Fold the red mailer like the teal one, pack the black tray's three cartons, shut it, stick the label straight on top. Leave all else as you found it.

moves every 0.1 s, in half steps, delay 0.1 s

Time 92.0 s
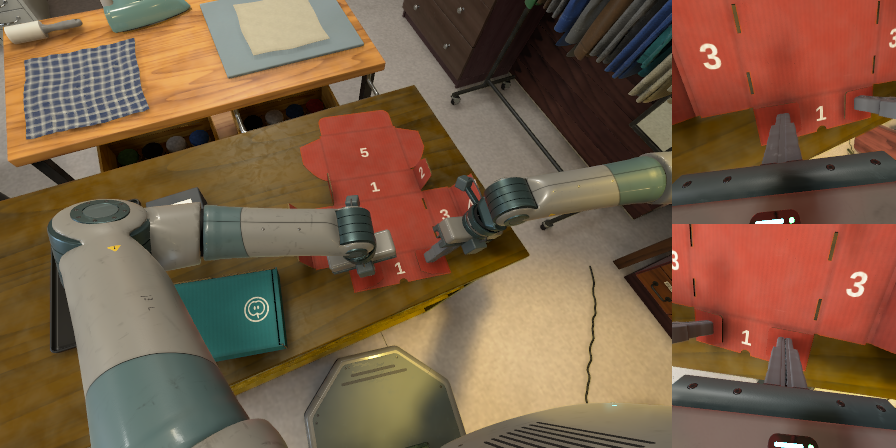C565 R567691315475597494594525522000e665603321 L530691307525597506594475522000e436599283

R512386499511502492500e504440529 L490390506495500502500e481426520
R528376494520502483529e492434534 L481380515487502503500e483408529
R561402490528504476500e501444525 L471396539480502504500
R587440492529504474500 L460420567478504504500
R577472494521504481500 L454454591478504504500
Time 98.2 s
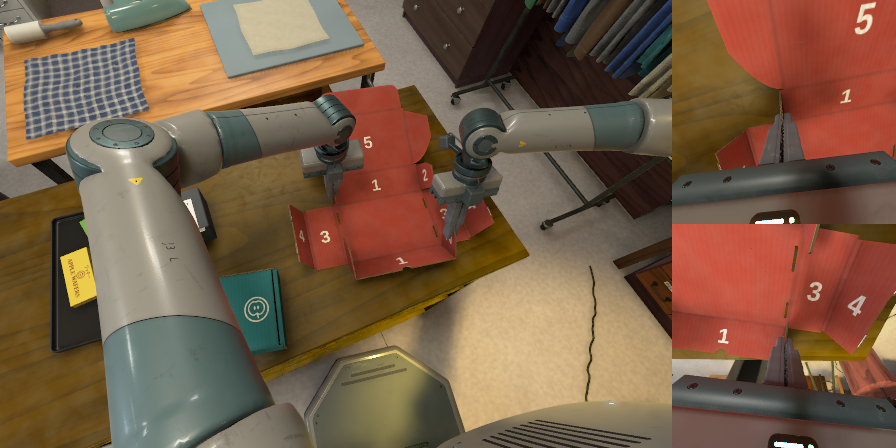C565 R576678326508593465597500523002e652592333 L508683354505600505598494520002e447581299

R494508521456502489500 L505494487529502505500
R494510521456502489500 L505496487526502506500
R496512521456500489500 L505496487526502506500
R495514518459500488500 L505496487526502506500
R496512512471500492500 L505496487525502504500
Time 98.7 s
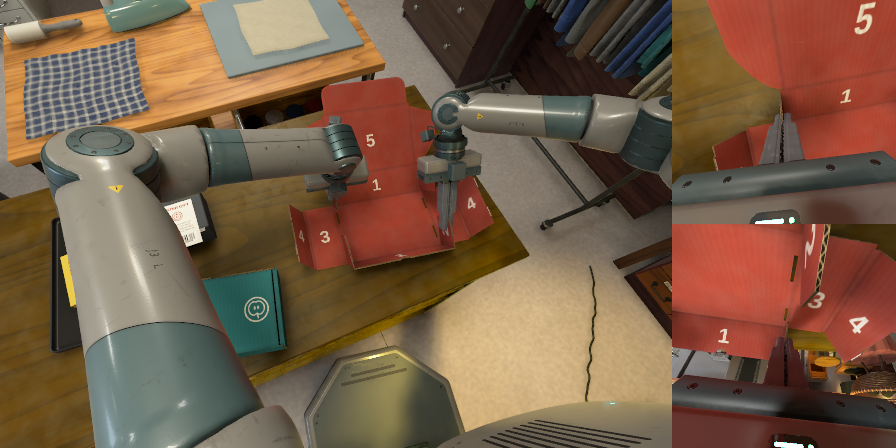C565 R575680331515573433597500523002e632598335 L508682352500597526598495519002e441582295

R498508504487500495524 L505496487522502505500
L505496487521502504500e495510493
R501496498504502500500 L505498489521502504500e498512495
R501462503518502505500 L503500490520500505500e497518492
R504428511530502506500 L502500492520500505500e498524490
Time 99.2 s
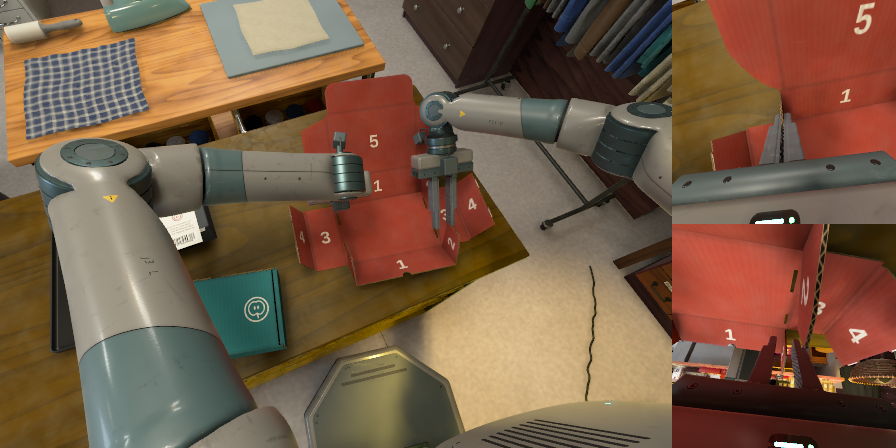C565 R575680332516569430597500522026e628599335 L509682350498592539598495517002e439584293

R523430512538510504500 L501500489521500506500e497530487
R546454505540520500500 L503498490524502505500e499530488
R564488492537530498500 L503500490526500506500e499532488
R568506480535532497500 L503500490526500506500
R558520464533534496500e608482467 L502498492524500505500
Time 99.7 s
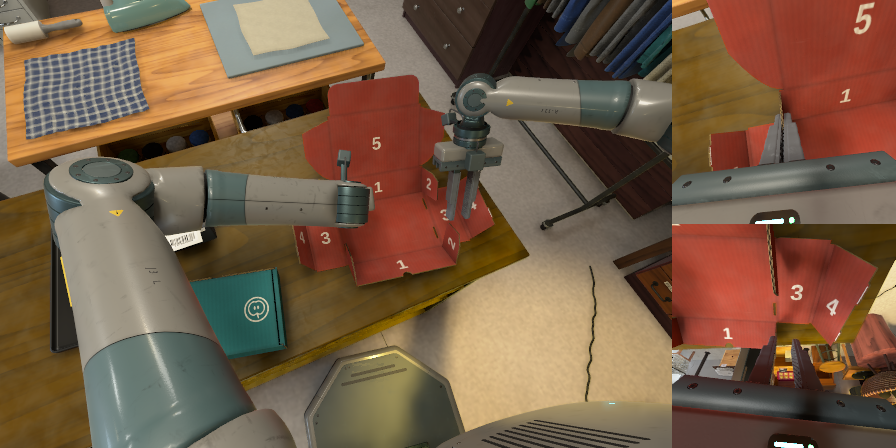C565 R581671333509585447599496511026e647590335 L509682348495586551598496517002e439588291

R543530450533534496489 L503500490521500506500
R526534439533534497500 L502500492520500505500
R516538432533534496493 L502500492518500505500
R510538431536532496500 L501500494514500503500
R506538431536532496495 L500498496
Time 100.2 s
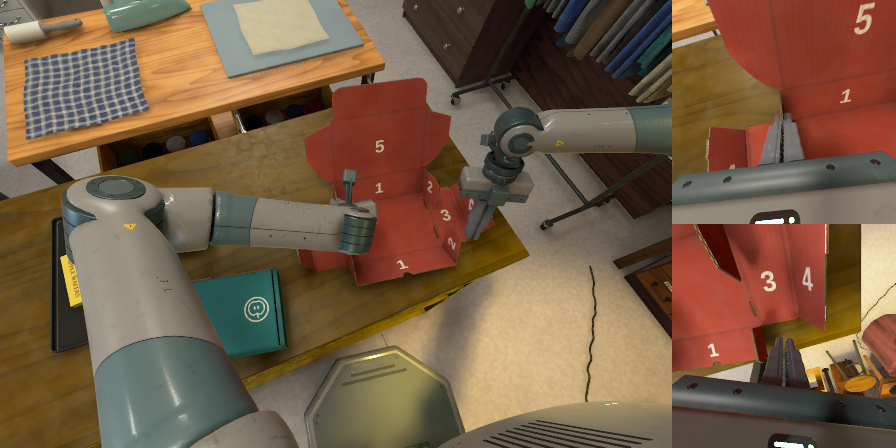C565 R589679322502595470599494484005e668589327 L510682347492577563599497516002e439595288

R499538430535534497500
R491538433533534497500
R480536434533534496500
R469532442533532496500
R473522460525524499500
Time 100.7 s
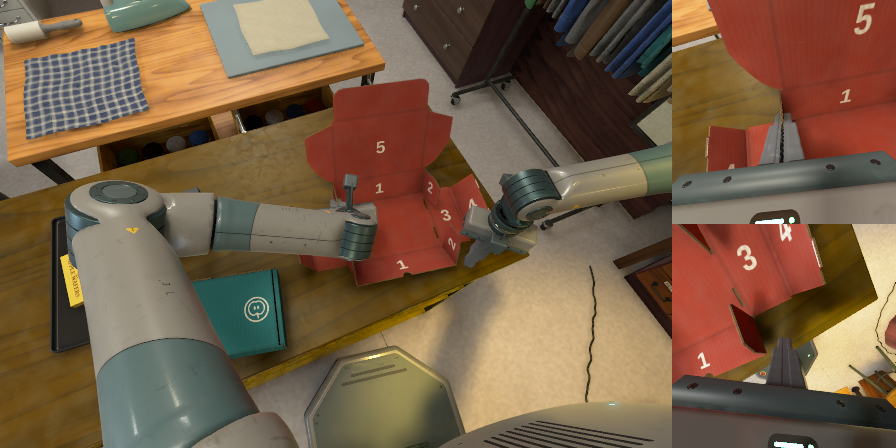C565 R587687309500600494592497461000e668598322 L510682347492576564599497516002e439596288

R482512478
hold
hold
hold
hold
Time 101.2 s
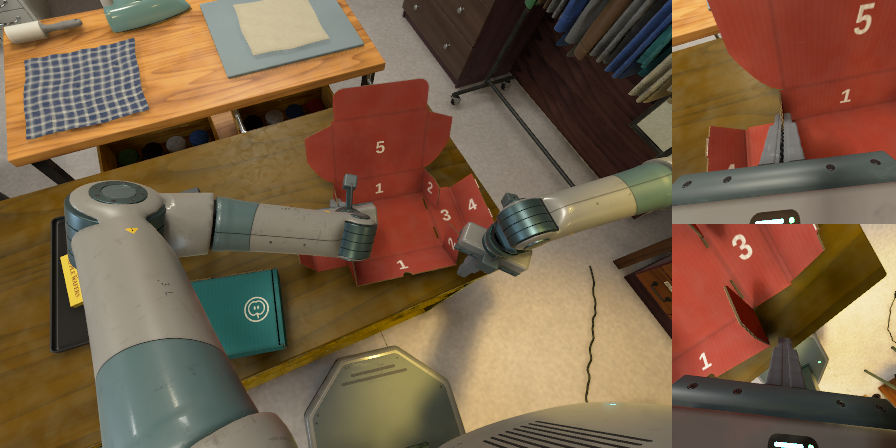C565 R585688306500600500590500456000e666602322 L510682347492576564599497516002e439596288

hold
hold
L500498500
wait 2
R492496507500498500500 L500498500
R484492519500496500500 L500498500503502499500
R478474536500492500500 L496500498507514495500
R478456547500490500500 L494500495513526488500
R479448559501488498500 L490502493518534487500e438494446
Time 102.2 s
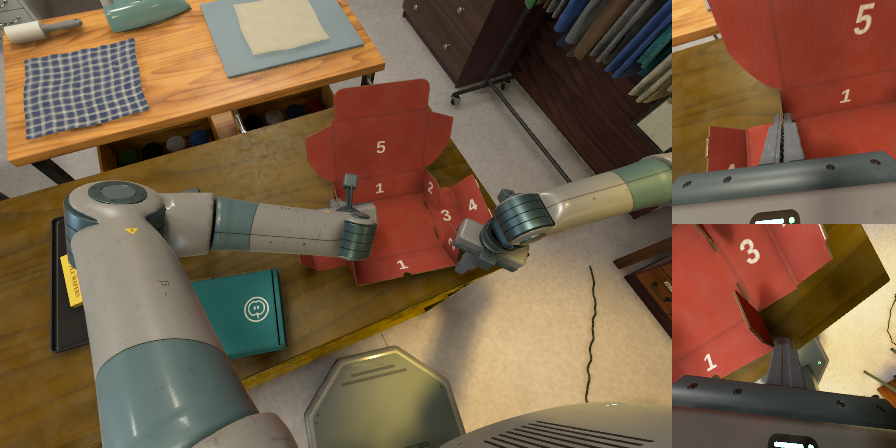C565 R584687309500600500591500457000e665601323 L510682347493576565599496515002e438596287

R478454565500488500500 L496502487522538487500
R475466568502488501500 L499502484529536492500
R475478568502488501500 L504504479537530498500
R479490555 L509506478542522505500
R484498541502494501500 L514506476545512509500e505574451
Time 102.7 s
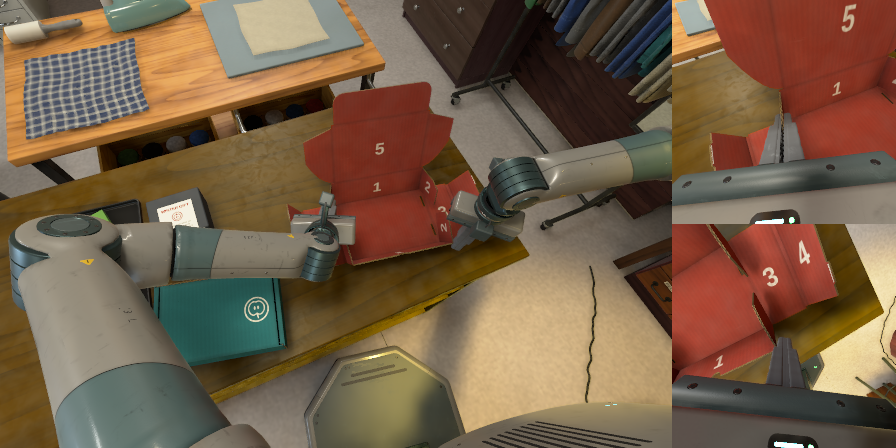C565 R580679321501600499594499465000e662593328 L507683346512564576599490493002e427598275

R488502523 L518506478542502510500
L520506479538492510500
L521504484526482506500
R501500498501498503500 L522502487514480503500
R531482491501484503500 L520500492504484500500
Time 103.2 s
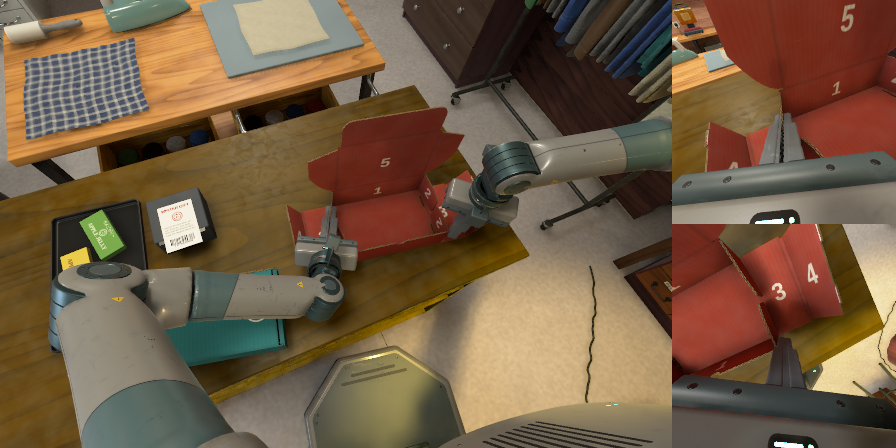C565 R579679327501600500595499468000e660592329 L508685343503540591600500496002e434617267

R565462486501470503500
R590446503501456503500 L506498496
R600448528500452500527
R582462568500450500500e566434480
R558480599498450499540 L501498498500500500500
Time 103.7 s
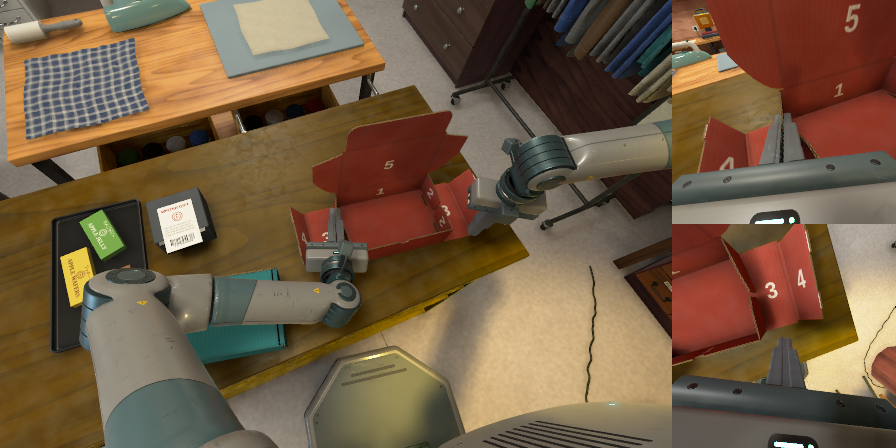C565 R592671328500600500600500491015e676582324 L510685342499540592600500501002e436619268

R537492622500450500540
R527498623501452498532
R519498590501466498500
hold
R504498515
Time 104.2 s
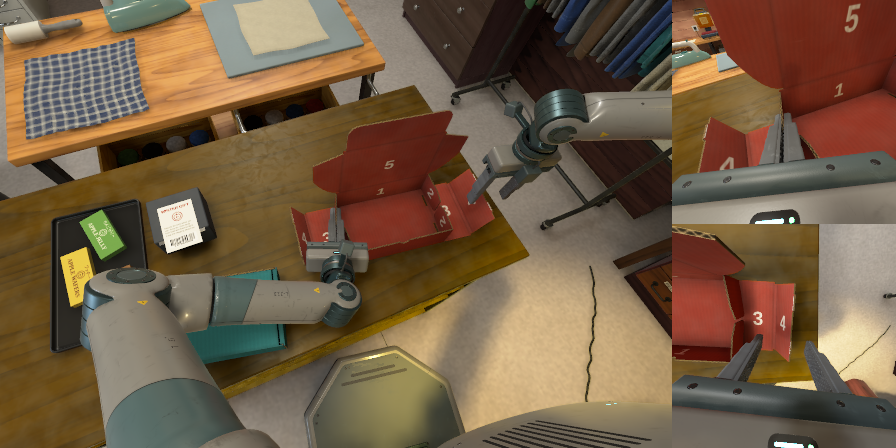C565 R600670350500600499598500521072e676576325 L510685342499540592600500501002e436619268

hold
hold
hold
R484524505500494500500
R471546512502488501500
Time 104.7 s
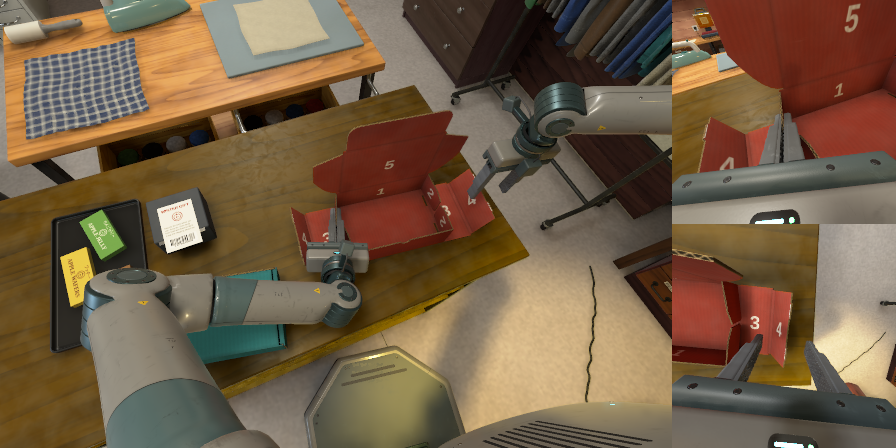C565 R600670351500600500597500523072e676576325 L510685342499540592600500501002e436619268

R468566511
R475566505
R479550496
R481528493500498500500
R481508493
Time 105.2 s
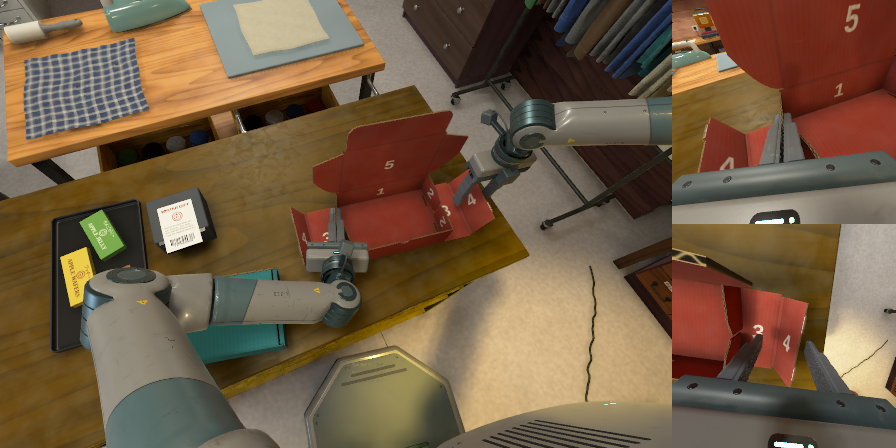C565 R595682353500600500596500528072e670582327 L510685342499540592600500501002e436619268

R483496494
R489494495
hold
hold
R499498497500500500460
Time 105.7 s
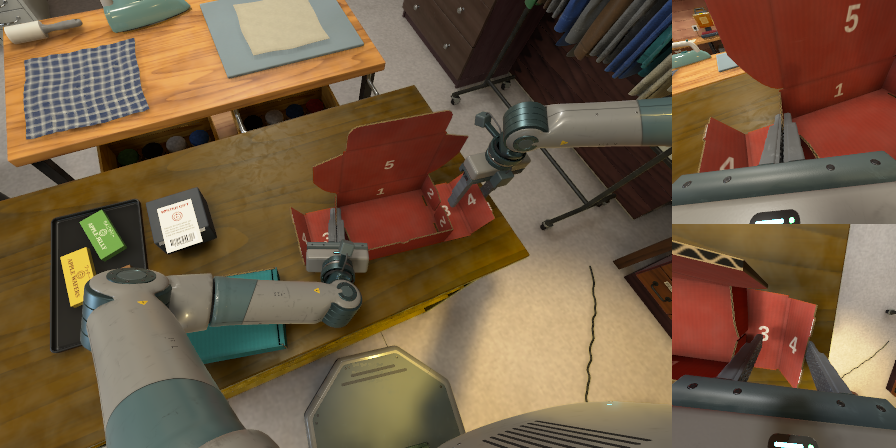C565 R592682352500600500596500529072e668584328 L510685342499540592600500501002e436619268

R499498497500500500460
R499498497500500500460
R499498497500500500468
hold
hold
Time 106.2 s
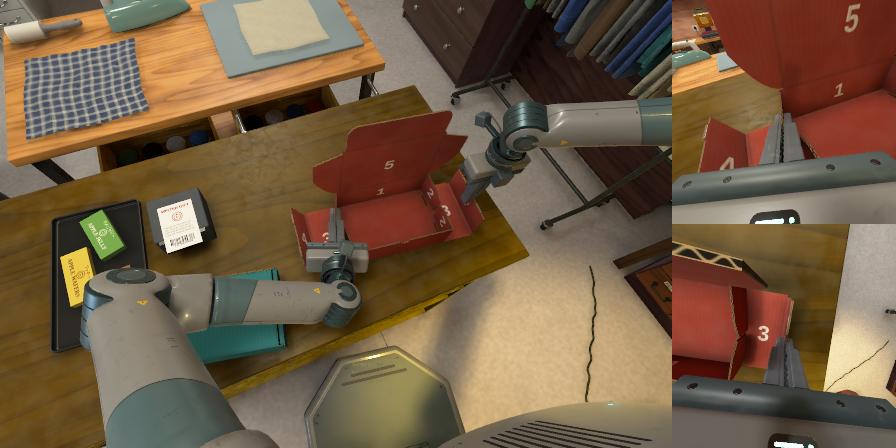C565 R592682352500600500596500528002e668584328 L510685342499540592600500501002e436619268

hold
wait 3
R486468493 L500498500500504500500e497490505
R470438489 L498498499500508500500e491484504
R448416483 L498498499500510500500
R428414477 L501498498500512500500
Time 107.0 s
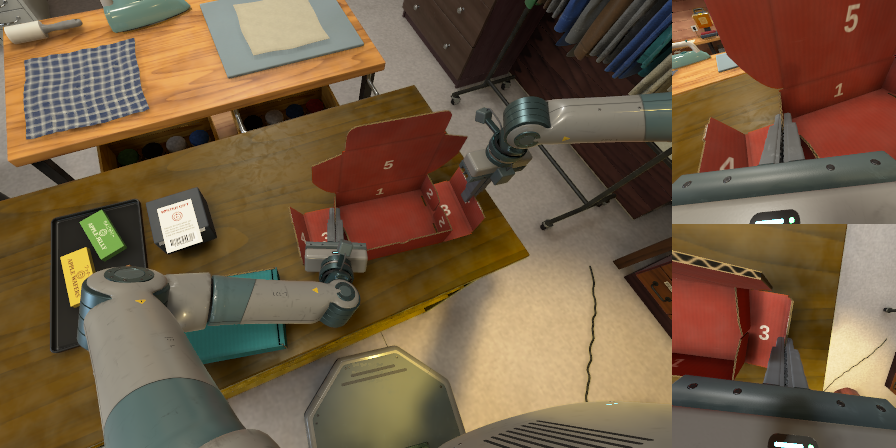C565 R590675351502600500596498527002e666580330 L509685342500540592600500500002e435618268

R411430473500498504500
R403450469e436486530
R423476475
R454494484497496510512 L510500498503508499500
R509492500
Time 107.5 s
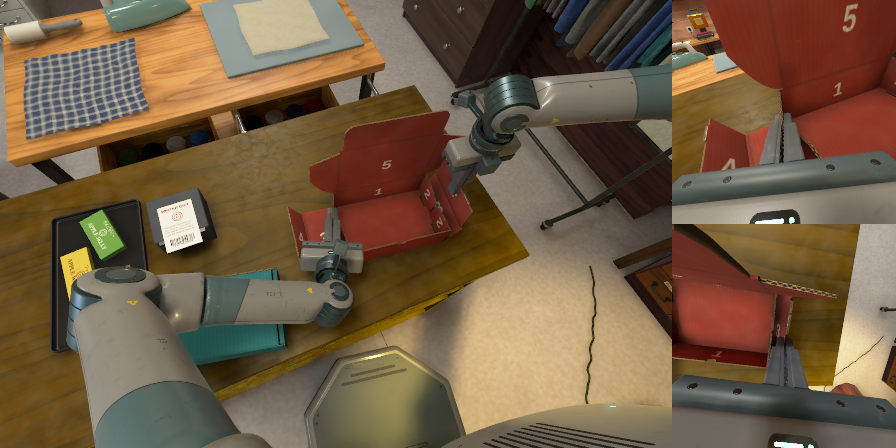C565 R575665347503600500596497528014e655576336 L509685342503540592600500496002e434617268

R561472517
R596456528497500514500
R613460530496500521500
R606484529494500526500 L501498498500500500500
R589508523494500526500 L501498498
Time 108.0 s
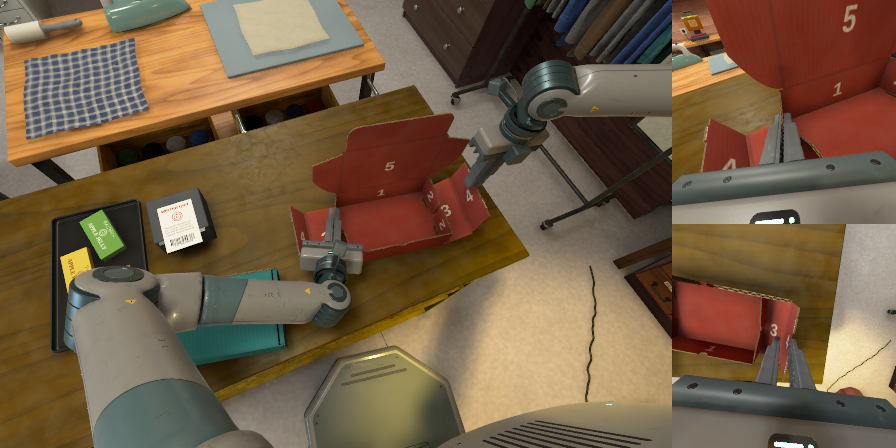C565 R591659352493600498596508528014e675573327 L509685342505540592600500494002e433616267

R572526518492500525500
R557536515492500525500
R532552507491500531500
R504566500490500538500
R476560490490500542500
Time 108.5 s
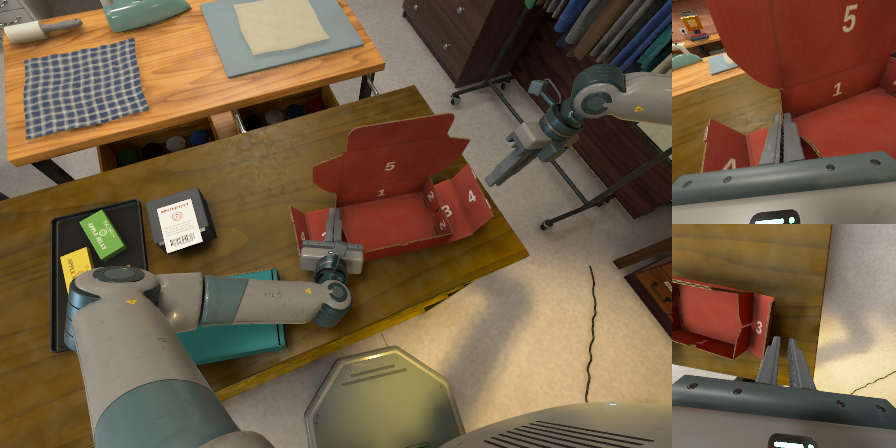C565 R602666355475597492593526528014e687575317 L509685342505540592600500494002e433616267

R455544486489500544500
R444530483490500542500e497544487
R440526481488502541522
R438528480488502541500
R437528479488502541534
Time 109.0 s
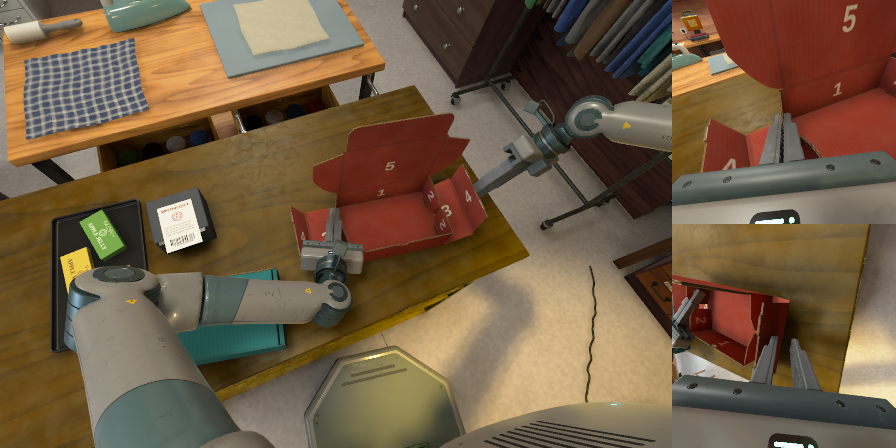C565 R593675352448584485581554524035e689585313 L509685342505540592600500494002e433616267

R435520478491500531500
R433506477495500520504
R430492478499500506500
R429484476501500498495
R429486476505500487500e458482544
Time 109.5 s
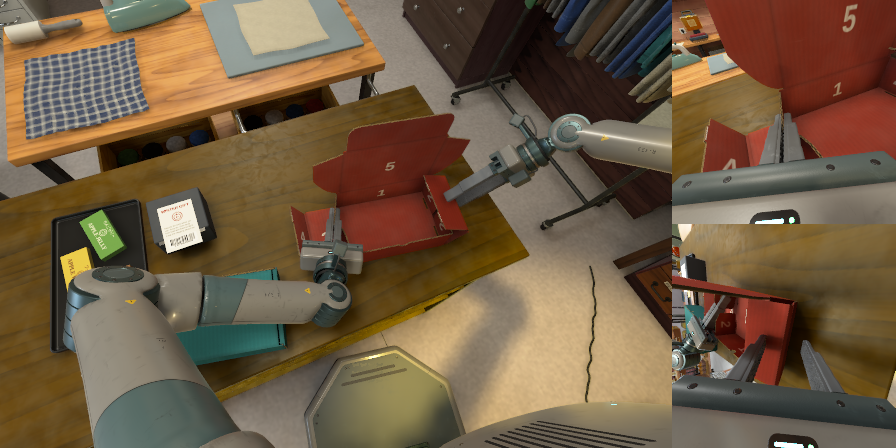C565 R580678348435574481571568521060e686594312 L509685342505540592600500494002e433616267

R437492478508500475494
R450504484511500465500
R465516489513500457500
R479530494513500453500
R489538495514500451500
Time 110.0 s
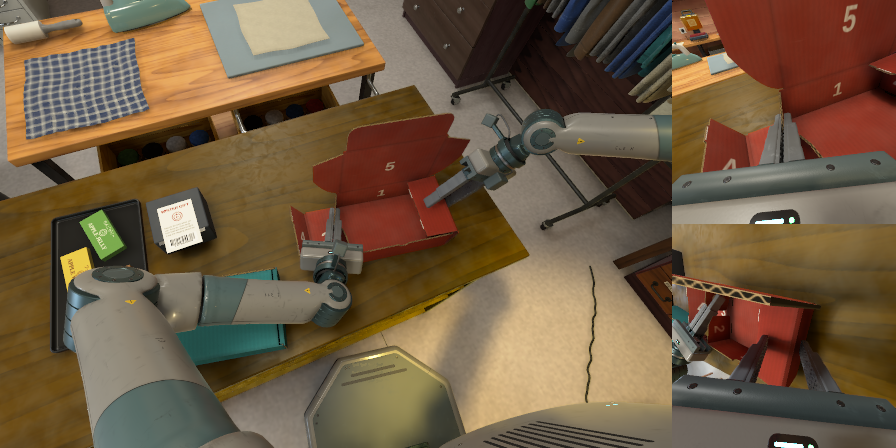C565 R569679345454588487584548525054e673588324 L509685342505540592600500494002e433616267

R499544497515500452500
R506540501515500452500
R512536504515500452500
R516530504515500452494
R517520506514500460500
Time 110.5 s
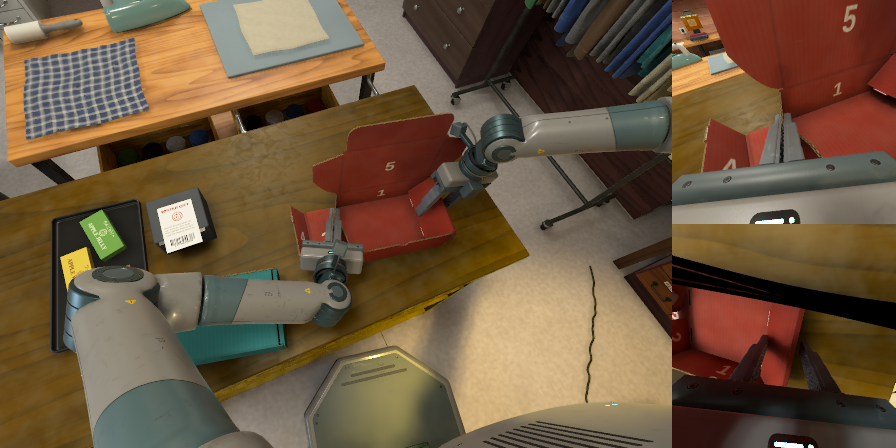C565 R569687345485599496595516528048e656587333 L509685342505540591600500494002e433616267

R518512505510500467481
R518506505506500479500
R514502503
R513500502
hold
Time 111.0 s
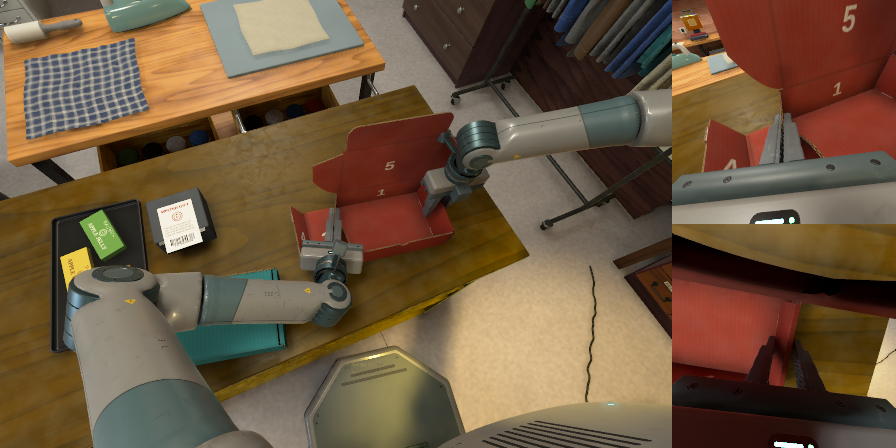C565 R572689346500600500596500528030e649586335 L509685342505540591600500494002e433616267

hold
R501498498500500500470
hold
hold
R500496496500498500500
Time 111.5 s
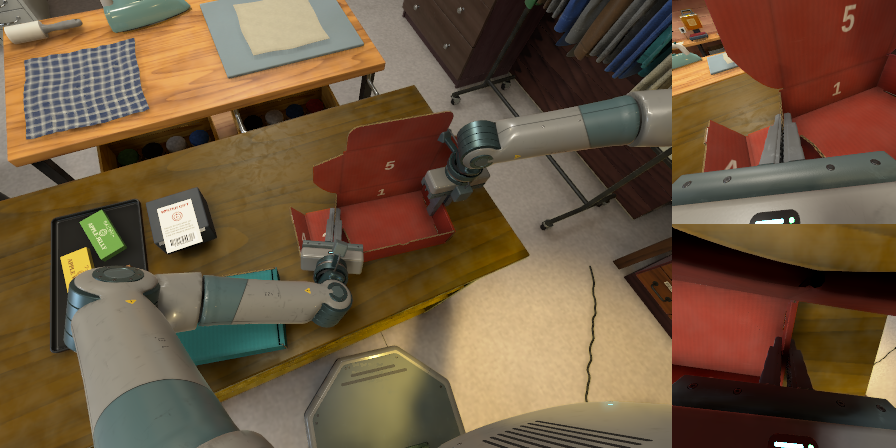C565 R573689346500600500596500527008e649586335 L510685342506540591600500494002e433616267

hold
hold
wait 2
R500512496499496502506
R500524496
R502530496
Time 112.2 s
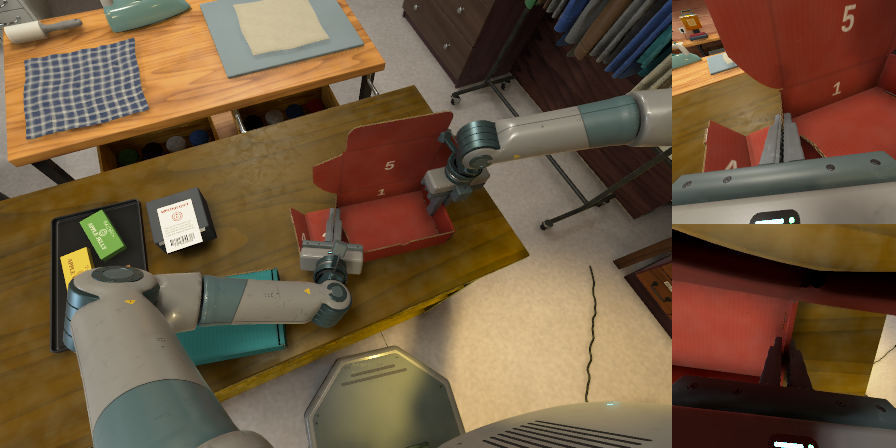C565 R573689346500600500596500527008e649586335 L509685342506540591600500494002e433616267

R502536496500498500500
R502534496500498500506
R502526496
R503512495
R503502495500496500515
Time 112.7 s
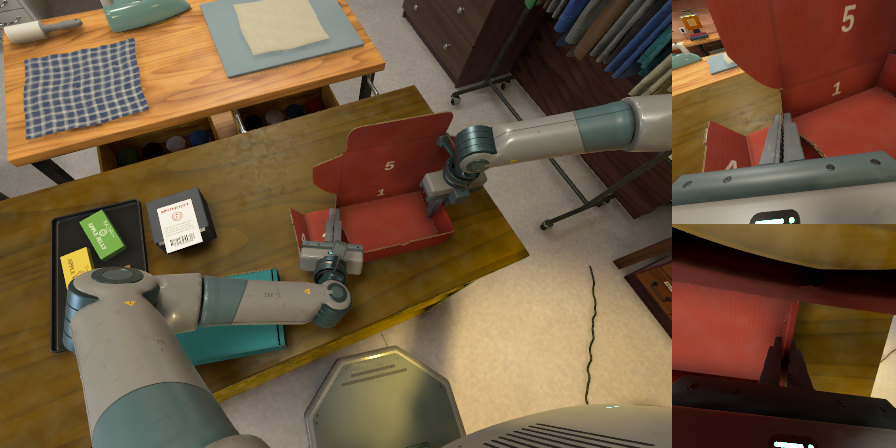C565 R573692346500600501596500527009e649588335 L509685342505540591600500494002e433616267

R503496495
R501480498500498500500e499482506
R501446498
R499408497
R499382497
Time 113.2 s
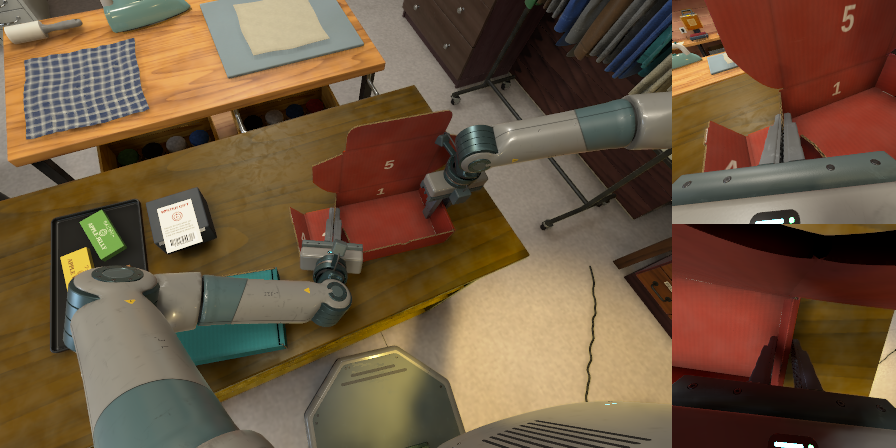C565 R573690346500600500596500528024e649586335 L509685342505540592600499495002e433616267

R502380496
R504412497
hold
hold
hold
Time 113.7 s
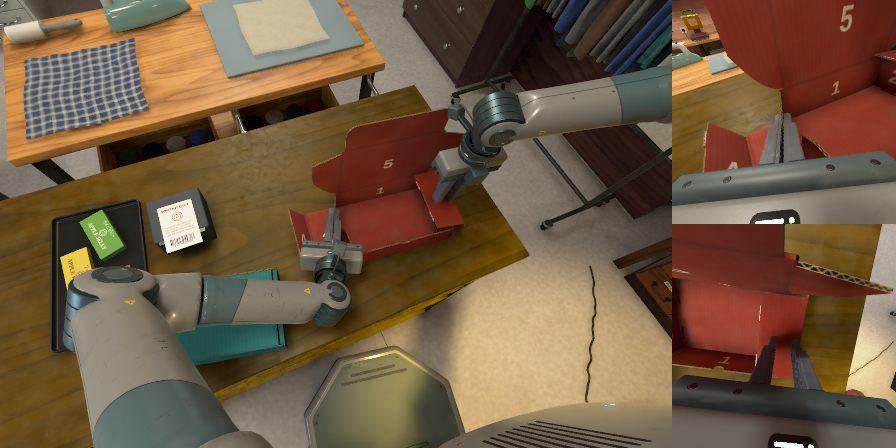C565 R573670346500600501596500529024e653575337 L509685342505540591600500495002e433616267

hold
hold
R512498508
R524500514499498502512
R534504517496498512500
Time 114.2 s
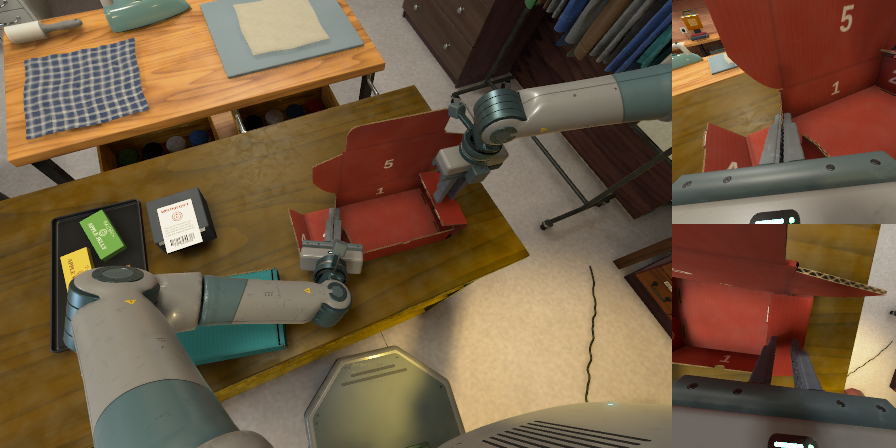C565 R573670347500600500596500529027e653575337 L509685342505540592600500495002e433616267

R536508513493498523525
R526512506489500535500
R513514502487500543512
R501516498486500546500
R495514497486500546500
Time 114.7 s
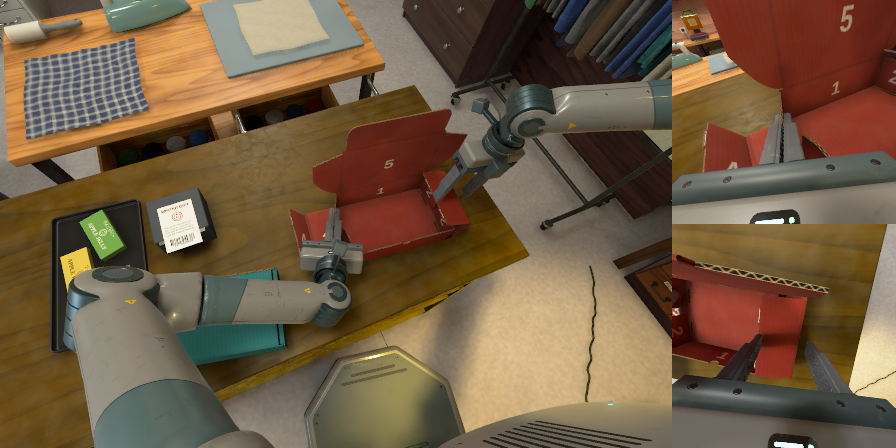C565 R578673349478597493593523529073e669578329 L509685342505540591600500494002e433616267

R489512495486500546500
R487510495487502547494
R485510495487502547500
R487510495489502544490
R487512496489500539500
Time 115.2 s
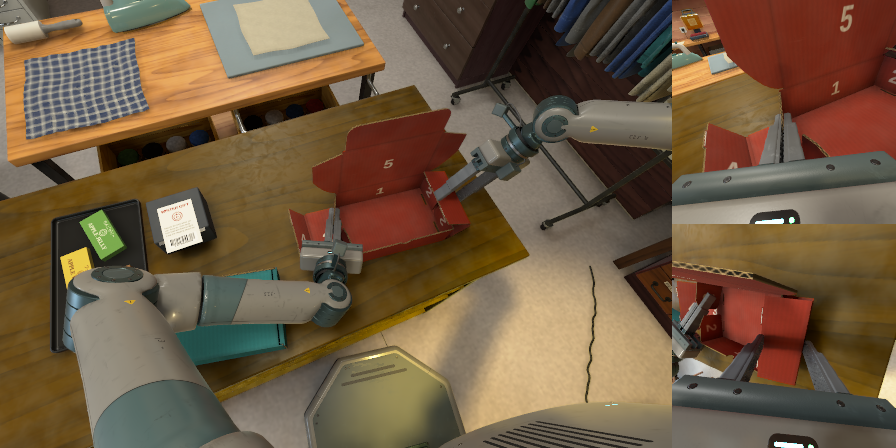C565 R577674349451586485582551525058e679585321 L509685342505540591600500495002e433616267

R481516493489500535492e508548475
R474520489491500527500
R466520487493500519475
R473506491
R479508489
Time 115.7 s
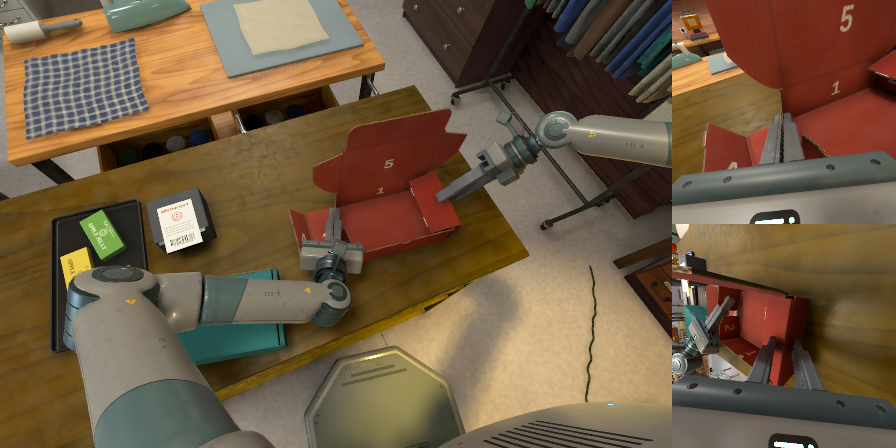C565 R574677348436574480571567521027e681592316 L509685342505540591600500494002e433616267

R483520489
R491530491
R496536494
R498536495500500500500
R498534495
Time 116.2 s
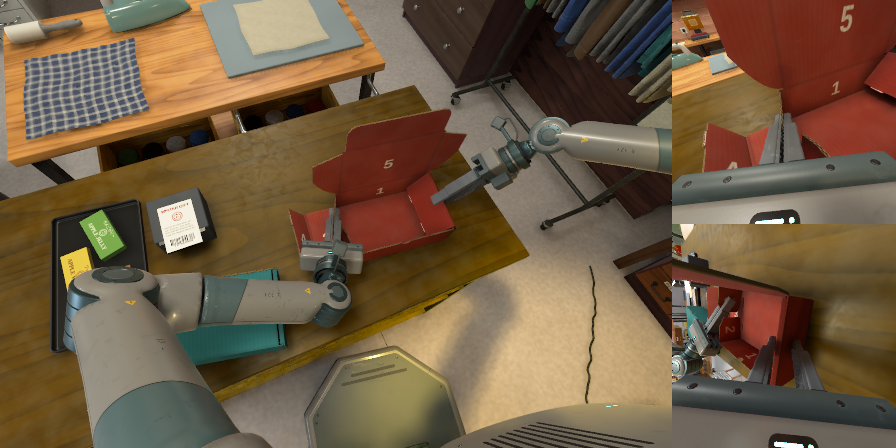C565 R572680348434573480570569521029e679596316 L509684342505540592600500495002e433616267

R499530493
hold
R499528493500500496495
R497526492503498486500
R494524490506498474510
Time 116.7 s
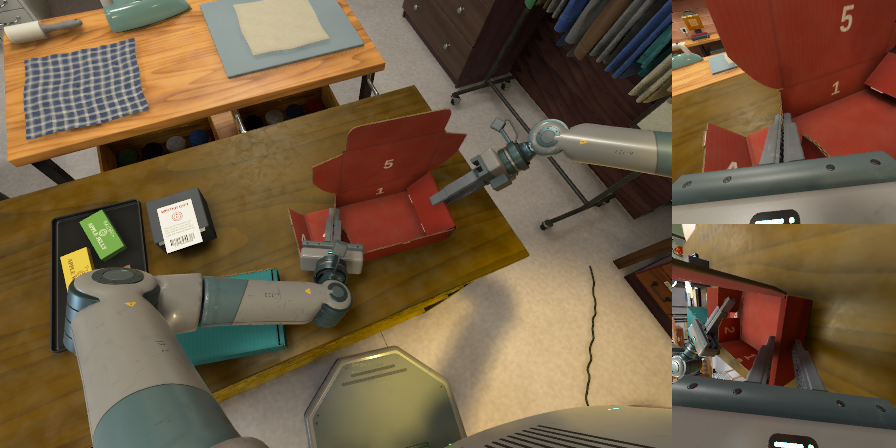C565 R571680348434572481569569521029e679596316 L509685342505540592600500495002e433616268

R489528490509500464509
R484522492511500461505e447458552
R491510496514500458500
R494508495515500456500
R497508496514500454500
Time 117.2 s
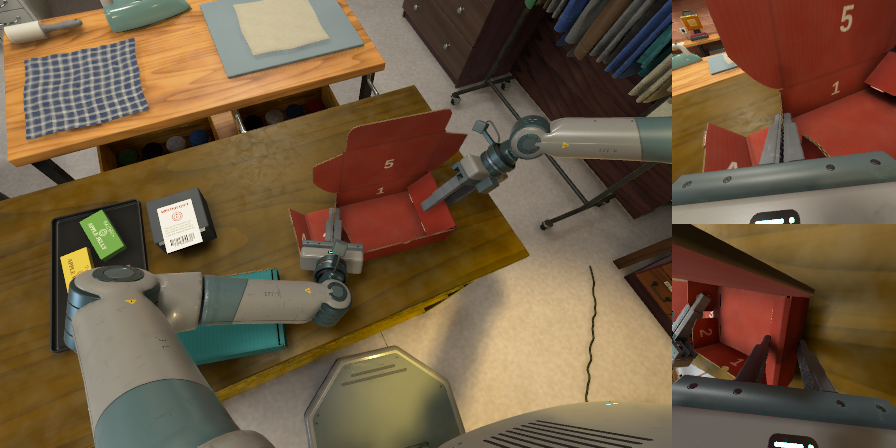C565 R569685346456589486585546526045e670589325 L509685342505540592600500494002e433616267

R498508499514500455500
R500508500513500457500
R504508502513500462500
R506506501511500465500
R508506502512500468497
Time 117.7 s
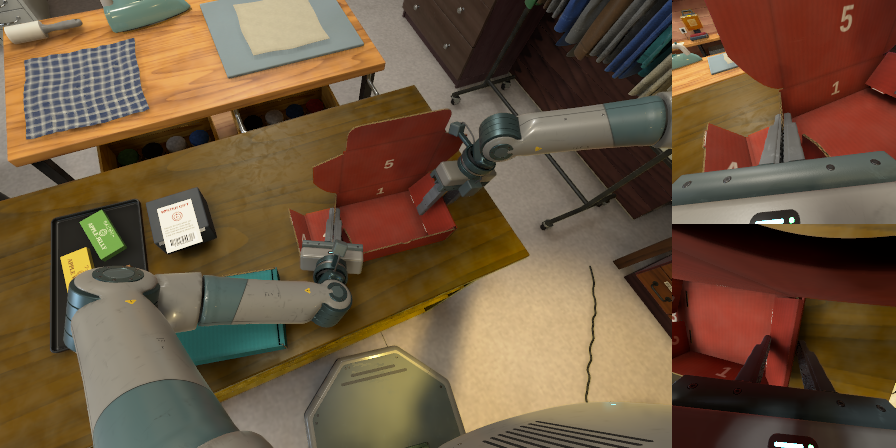C565 R569687346481598494594520528045e658585332 L509685342505540592600500494002e433616267

R510506503511500470500
R513506502509500473500
R514504503507500481485
R514500503
R511500501
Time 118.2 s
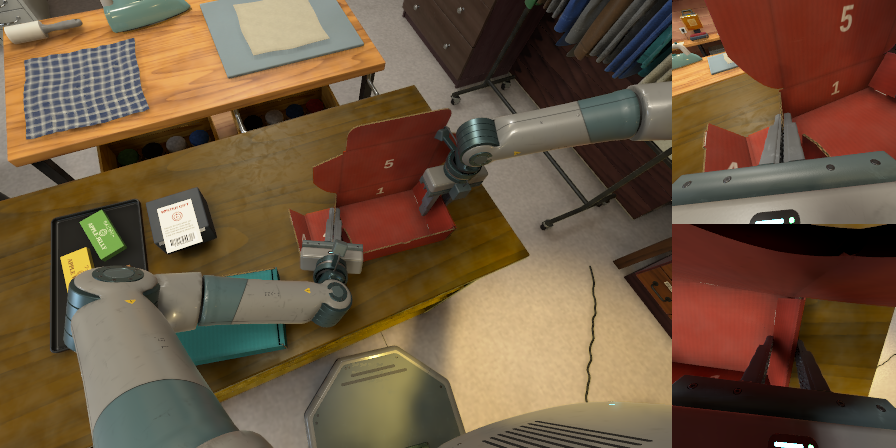C565 R571688347499600500596501529030e648583336 L509685342505540591600500494002e433616267

hold
hold
R501498498500500500470
hold
hold
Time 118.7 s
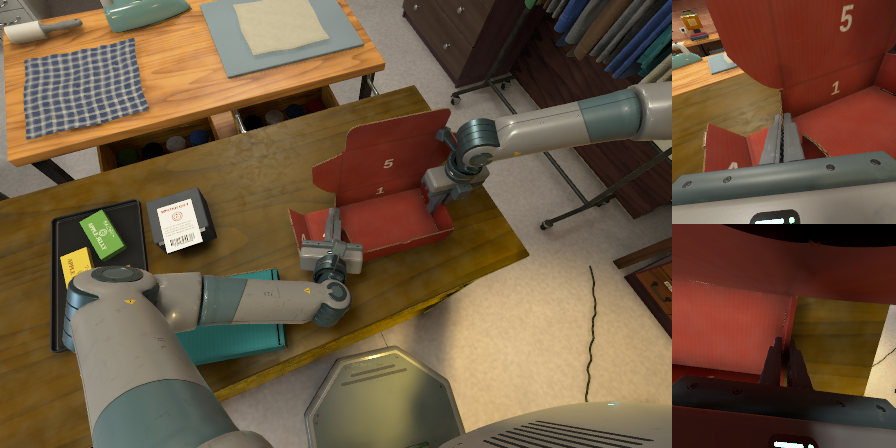C565 R573689347500600500596500529008e648583336 L509685342505540592600500494002e433616267

hold
hold
hold
hold
hold
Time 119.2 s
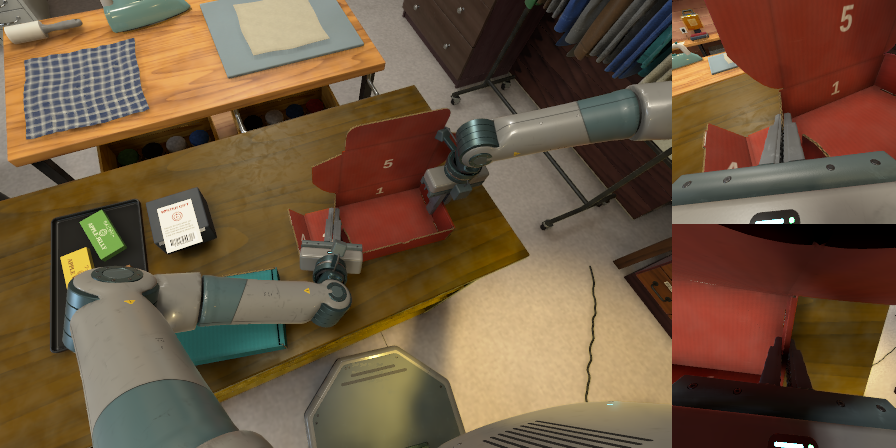C565 R572689347500600501596499529008e648583337 L509685342505540592600500495002e433616267

R497510496499500502506
R497524496
R499530497
R499536497
R500534496498500499506
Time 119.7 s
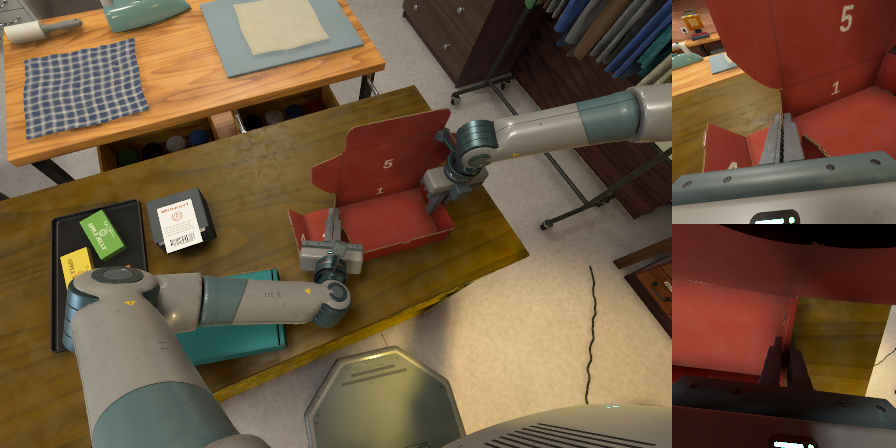C565 R572690348500600501596500529009e647584336 L509685342505540592600500495002e433616267

R500526496
R500510496
R500500496499500502515
R500496496e496494503
R501488498
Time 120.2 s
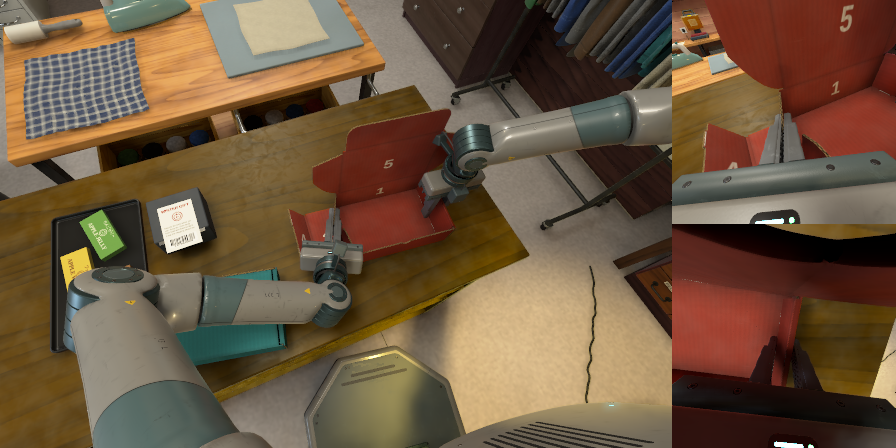C565 R572692347500600500596500529024e647585336 L509685342505540592600500495002e433616267

R501486498
R501484498
hold
hold
hold
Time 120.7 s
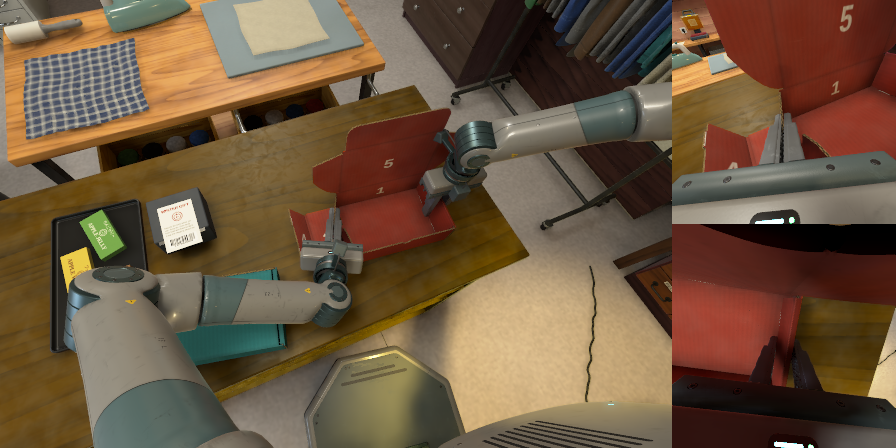C565 R572690347500600500596501529024e647583337 L509685342505540592600500495002e433616267

hold
hold
hold
R504498497
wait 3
R503482499
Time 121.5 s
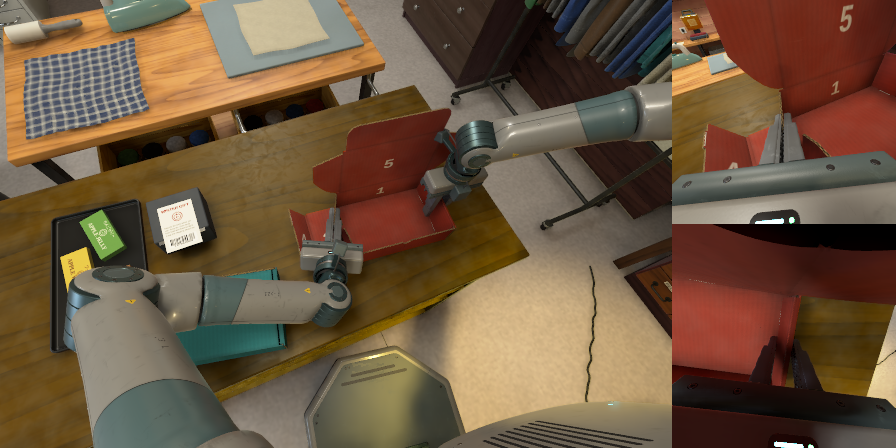C565 R572690347500600500596501529024e647583336 L509685342505540592600500494002e433616267

R506468501
R506468501
hold
hold
hold
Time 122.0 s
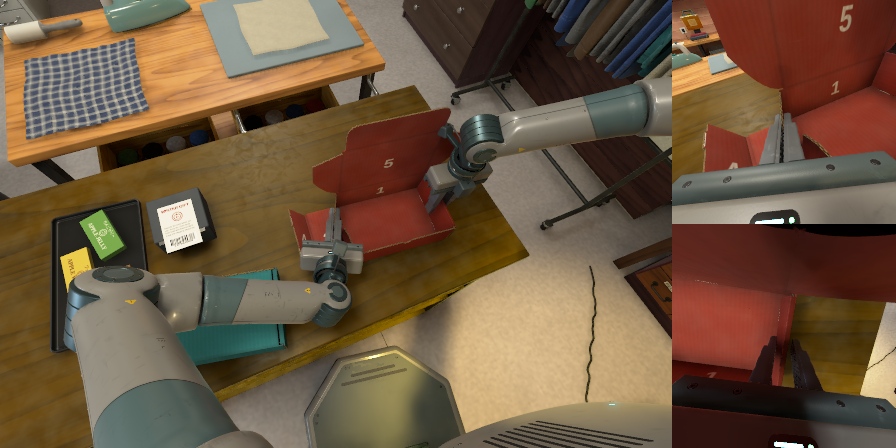C565 R573686348500600500596501530024e649581337 L509685342505540592600499495002e433616267

R501498498501500498494
hold
R503498499500500500494
hold
R503498499500502500495
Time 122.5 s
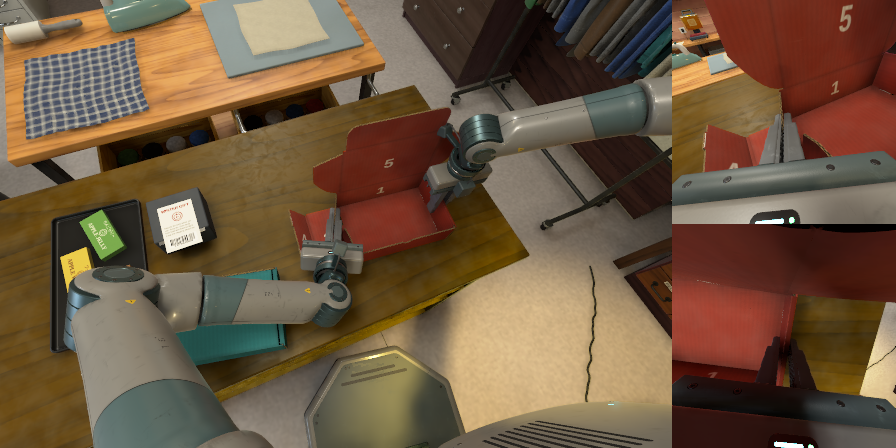C565 R573686348500600500596500530015e649581337 L510685342506540592600499494002e433616267

hold
R504498497501500498497
hold
R501500498500500500497
R501510498
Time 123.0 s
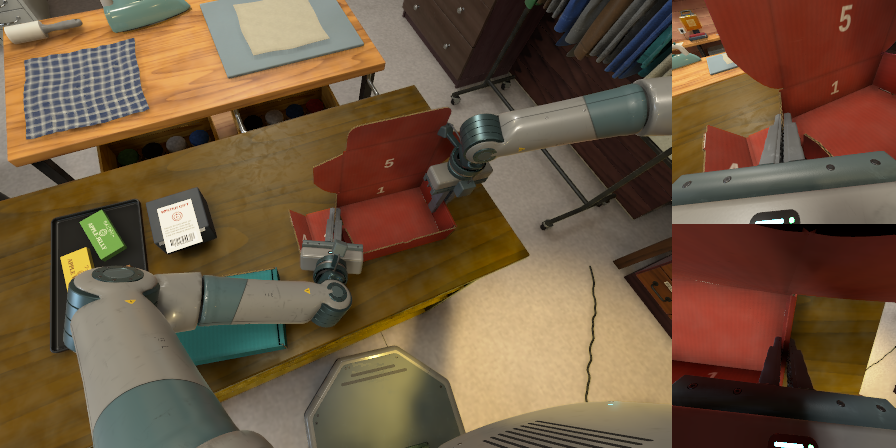C565 R573686348500600500596500530008e649581337 L510685342506540592600499494002e433616267

R501522498
R502532496
R502542496
R504548497
R502544496500502500500
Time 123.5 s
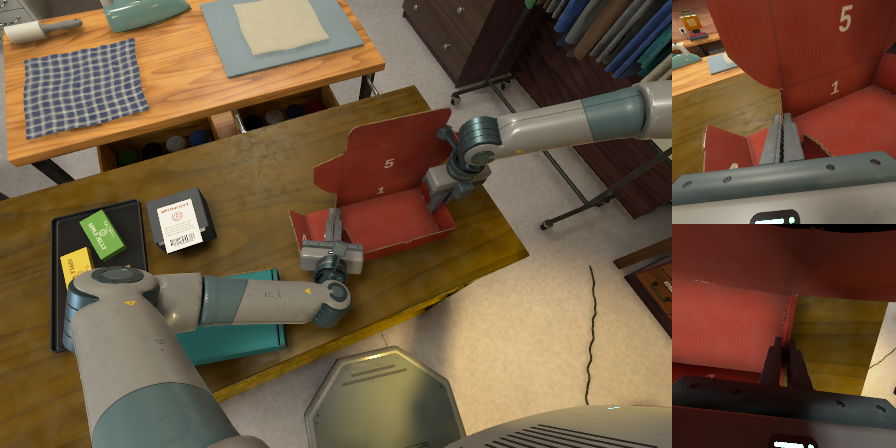C565 R573689348500600500595500530009e648583336 L509685342505540591600500494002e433616267

hold
hold
hold
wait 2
R504524496
R504530496
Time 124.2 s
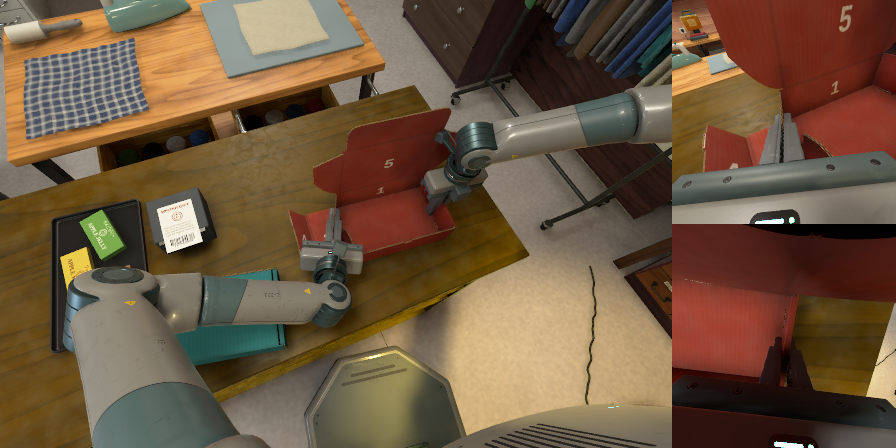C565 R573691348500600501595500530009e647584336 L509685342505540592600500494002e433616267

R504538496
R504542496498502499495
R504538496
R504534496
R504520496
